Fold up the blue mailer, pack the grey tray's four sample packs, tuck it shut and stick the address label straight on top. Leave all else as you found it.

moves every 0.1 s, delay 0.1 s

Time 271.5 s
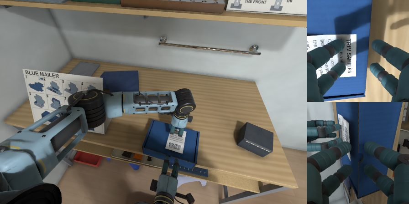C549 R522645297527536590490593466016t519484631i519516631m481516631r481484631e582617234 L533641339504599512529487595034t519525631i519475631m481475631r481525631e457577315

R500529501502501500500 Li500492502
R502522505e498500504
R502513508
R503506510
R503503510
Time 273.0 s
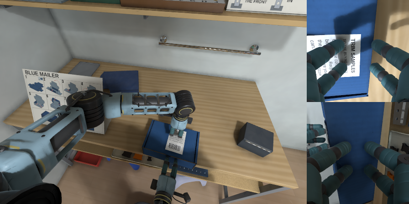C549 R523654300527534590490594467016t519484631i519516631m481516631r481484631e580617235 L532642335504599513528487595035t519525631i519474631m481476631r481525631e455578315

Rr500499500 L493503478
L493504478m500493501
L493503479m500493501
L493503478
L493503478
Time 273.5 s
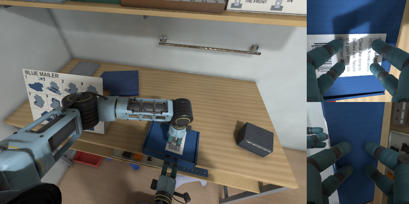C549 R523654300527534590490594467016t519484631i519516631m481516631r481484631e580617235 L529642326504599513528486595036t519525631i519473632m481473631r481525631e451579314

L493504478i500494501
Rt500500501r500498501 L493503479m500497501
L493503480i500495501
L495503486m500498501
Li500496501
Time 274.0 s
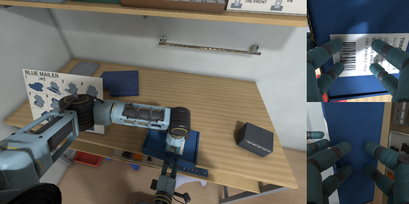C549 R523654300527534590490594467015t519484631i519516631m481516631r481484631e580617235 L526642318504599513528486595036t519525631i519472632m481473632r481525631e448580314

Rt500499500 Lm500498500
Li500496501
Li500497501m500498500
L500501499
L501496502
L505490510m500499500
Rr500499500 L516490529i500499500m500501500
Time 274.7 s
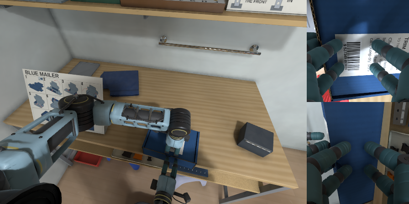C549 R523654300527534590490594467016t519484631i519516631m481516631r481483631e580617235 L527641319504599513529486595038t519525631i519471632m481472631r481525631e449580314

L526493546i500503499m500502500
L529497551
Rr500501500 L526499546i500503499
L517502532
L508506519
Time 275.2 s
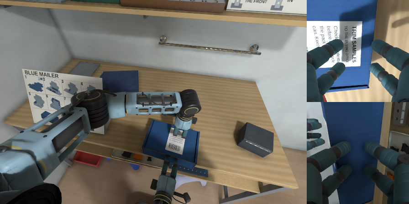C549 R523654300527534590490594467016t519483631i519516631m481516631r481484631e580617235 L537640339503599512529487595035t519525631i519474631m481474631r481525631e461577314

L502509508
R499500499 L500510503
hold
hold
L500506501
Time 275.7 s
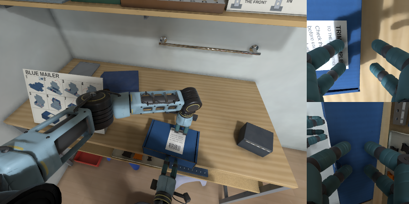C549 R523654301527534590490594467016t519483631i519516631m481516631r481484631e580617236 L538642341504599513529487595034t519525631i519475631m481475631r481525631e463577314

hold
hold
L499506499
L498505493i500499501
L496504487
L494503482
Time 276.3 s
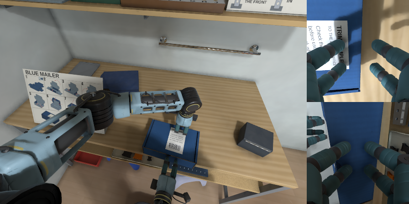C549 R523654301527534590490594467016t519483631i519516631m481516631r481484631e580617236 L538642339504599513529487595031t519525631i519478630m481478630r481525631e462578314

L493503478i500494502m500495502
L492503477i500493502m500493502
L492503477i500492502m500493502
L493503478i500492502m500492502
L493504479i500492502
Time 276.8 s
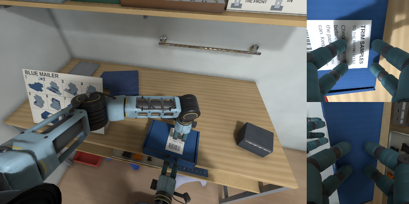C549 R523654300527534590490594467016t519483631i519516631m481516631r481484631e580617235 L535642331504599514528486595031t519525631i519478631m481478631r481525631e457579314

L493504478i500492502m500492501
L492504478i500491502m500492501
L492503478m500492501
L492503478m500493501
L493504478i500491501m500494501
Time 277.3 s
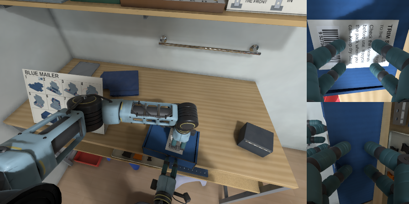C549 R523654300527534590490594467016t519483631i519516631m481516631r481484631e580617235 L532642321504599514529486595033t519525631i519476631m481473631r481525631e454581313

L493504479
L495503485
Li500492501m500496501
Li500493501
L499503498
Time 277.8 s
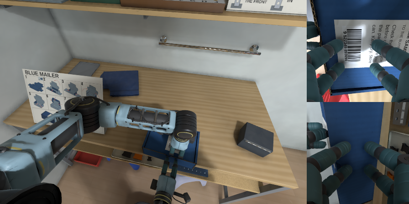C549 R523654300527534590490594467016t519484631i519516631m481516631r481484631e580617235 L531642316504599513528486595036t519525631i519473631m481473631r481525631e453582313

Li500495501m500497501
L499502498t500504500i500493500m500494500r500504500
L499495498t500506500i500491500m500492500r500506500
L499485498i500490500m500491500
L495477501i500495500m500495500
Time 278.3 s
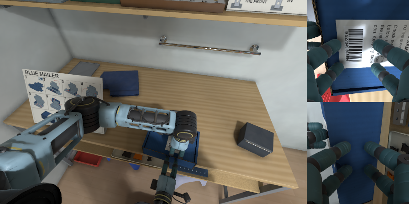C549 R523654300527534590490594467016t519483631i519516631m481516631r481484631e580617235 L530641315504599513529486595046t519529631i519467631m481468631r481529631e452581313

L489475503500498500500i500502500m500501500
R500500501 L477476509499496500500i500505500m500504500
R501500504 L465477514497493500500
R503500509 L450479521496490501500
R504500513 L439480526495488501500
